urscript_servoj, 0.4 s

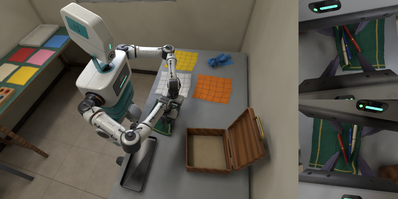R joints 90 25 -101 103 90 -75 -5, 412 -51 18, -2 9 -100, 99 -13 -4, 70. L joints 79 24 -88 98 83 -86 -23, 424 43 18, -5 -8 -100, -99 13 4, 70. Torso joints 314. Base. Camera 621 -632 1052, -29 56 -77, 94 29 -15
servoj([1.5644, 0.4449, -1.7644, 1.8024, 1.5629, -1.3015, -0.0893]) # right
rq_move(115) # right
servoj([1.3756, 0.4114, -1.5311, 1.7112, 1.4557, -1.4952, -0.4052]) # left
rq_move(116) # left
set_torso([0.314])
set_base([0.000, 0.000, 0.0000])

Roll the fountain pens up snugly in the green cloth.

servoj([1.5644, 0.4471, -1.7648, 1.8165, 1.5599, -1.3019, -0.0775]) # right
rq_move(105) # right
servoj([1.3737, 0.4163, -1.5312, 1.7291, 1.4535, -1.4962, -0.3922]) # left
rq_move(106) # left
set_base([0.000, 0.000, 0.0002])
